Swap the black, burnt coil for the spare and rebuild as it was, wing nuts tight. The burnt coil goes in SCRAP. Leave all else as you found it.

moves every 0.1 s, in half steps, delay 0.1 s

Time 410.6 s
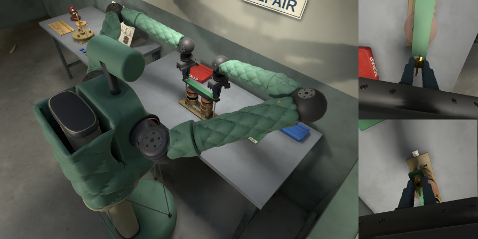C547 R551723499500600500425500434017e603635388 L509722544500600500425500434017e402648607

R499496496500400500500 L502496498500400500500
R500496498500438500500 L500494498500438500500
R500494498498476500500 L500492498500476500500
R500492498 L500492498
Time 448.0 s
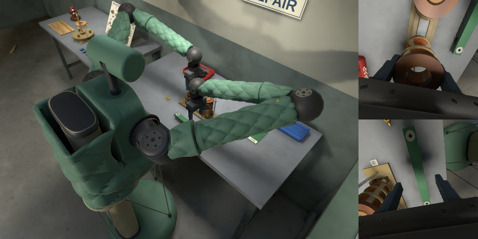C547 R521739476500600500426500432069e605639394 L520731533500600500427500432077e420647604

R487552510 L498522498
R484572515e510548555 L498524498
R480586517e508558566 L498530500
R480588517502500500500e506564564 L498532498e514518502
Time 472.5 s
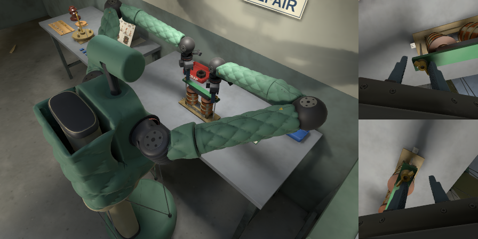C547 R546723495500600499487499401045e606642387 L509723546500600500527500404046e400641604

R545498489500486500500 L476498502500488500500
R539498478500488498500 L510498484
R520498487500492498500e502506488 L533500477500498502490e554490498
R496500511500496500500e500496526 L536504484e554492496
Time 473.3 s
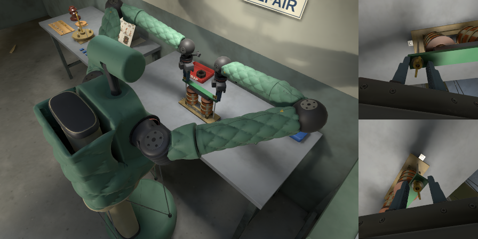C547 R552724498500600500499500400036e606644387 L510724544499600500536500407036e403640604

hold
R499498496502500500464 L502496498500500500464
R500500498 L502498498
L500498498
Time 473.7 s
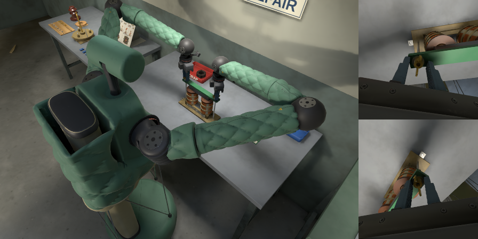C547 R551724499500600500499500400026e606644388 L509724544500600500536500407036e403640604

hold
hold
hold
R500498498500532500500 L498498498500534500500
R500498498500566500500e497492509 L498498498500566500500e507518505
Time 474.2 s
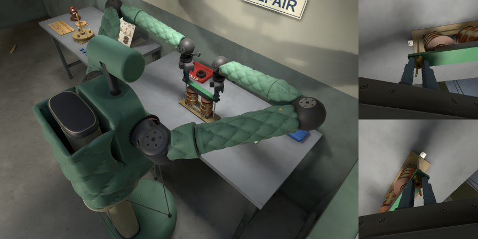C547 R551724499500600500496500400017e606644388 L510724544500600500533500405017e403640604

R500498498500576500500 L498498498500576500500
R500498498500578500500e497488509 L498498498500578500500e509518505
R500498498500578500500 L498498498500576500500
R500498498500580500500e495488509 L498498498500578500500e507518505
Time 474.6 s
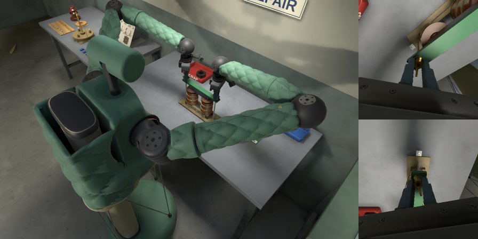C547 R551724499500600500443500417017e606641388 L510724544500600500477500403017e403643605

R498498498500580500500 L500498498500580500500
R498498498500580500500 L500498498500580500500e509518505
R500498498500578500500 L500498498500578500500
R500498498500574500500e496486511 L500498498500574500500e507514505
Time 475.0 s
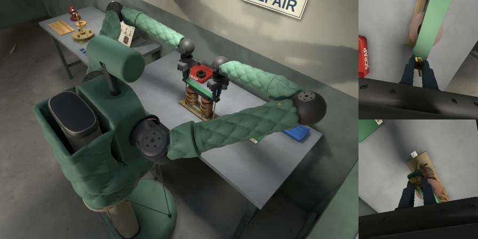C547 R551724499500600500407500463017e604638389 L509724544500600500427500432016e402646606

R500498498500548500500 L500498498500548500500
R500498498500520500500
hold
hold
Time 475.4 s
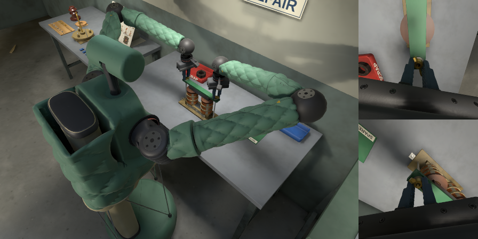C547 R551724499500600500401500488017e603635389 L509724544500600500411500453017e403647606

R500498498500506500539 L500498498500504500539
hold
hold
hold
hold
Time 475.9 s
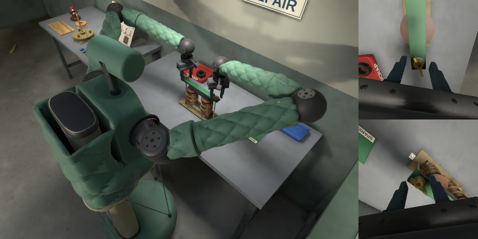C547 R551724499500600500401500490055e603635389 L510724544500600500411500455056e403647606

hold
R497490496 L497490496
R497480496 L498480498
R498460498 L498460498
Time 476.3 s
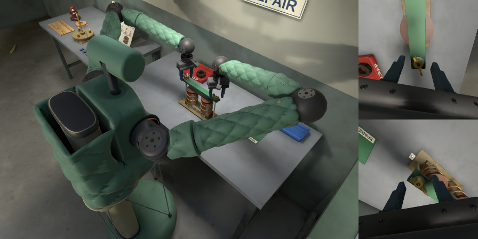C547 R551723499500600500400500491056e603635389 L510723544500600500411500455056e402647606

R500436498 L497436496
R496424486e489474481 L487424494e487472492
R491424469e487472468 L471424492e471472492
R484440446 L448438488e453486497
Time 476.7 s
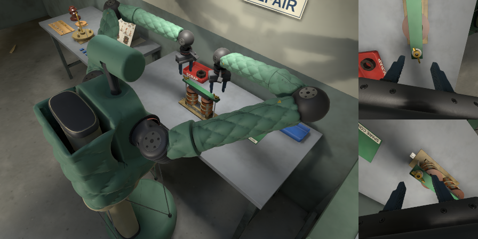C547 R551710497500600500400500491056e601630385 L508710543500600500411500455056e399642605

R479456426 L425454485e439496497
R479470416 L417470484
R480478418 L417478484
R484484434 L433484488
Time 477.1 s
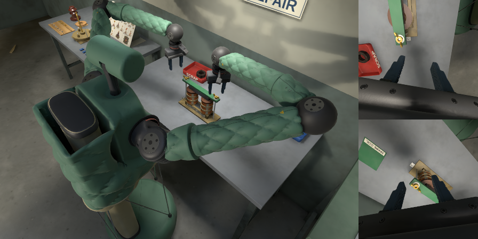C547 R546701481500600501400500491056e599628370 L492701540500600500411500455056e385640604

R489490455 L456488492
R494494477 L477494495
R497498490
L498498498
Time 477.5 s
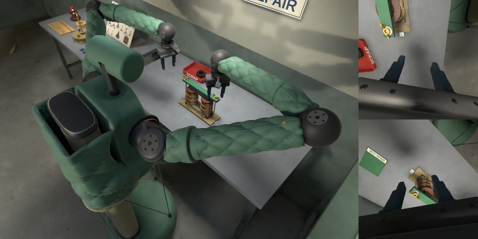C547 R544699473500600500400500491056e599629360 L483699539500600500411500455056e375643603

hold
R497496496
hold
hold
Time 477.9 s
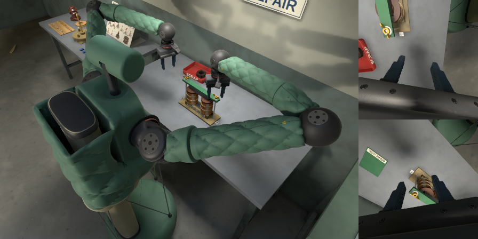C547 R544699473500600500400500491056e598629360 L483699539500600500411500455056e375643603

R497496496 L497496496
hold
hold
hold
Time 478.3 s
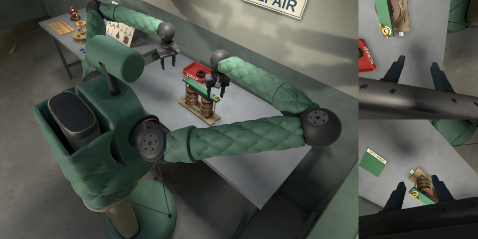C547 R544699472500600500400500491056e598629360 L483699539500600500411500455056e375642603

hold
hold
hold
hold
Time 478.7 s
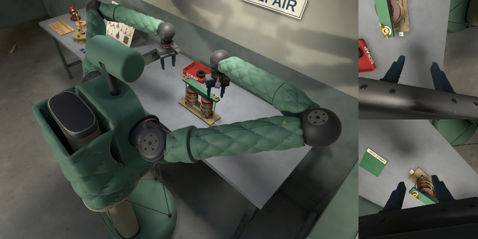C547 R544699472500600500400500491056e598629360 L483699539500600500411500455056e375642603

hold
hold
hold
hold
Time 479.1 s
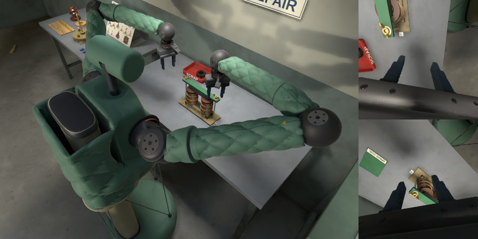C547 R544699472500600500400500491056e598629360 L483699539500600500411500455056e375643603

done
